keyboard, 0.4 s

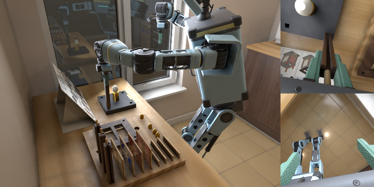R 139 411 1501, 0 100 0, 11 0 99, 110. L -204 548 1104, 0 100 -1, 43 0 -90, 21. Base. Camera 757, -1 49 87, 100 1 0

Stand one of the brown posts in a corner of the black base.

L> f10 x21
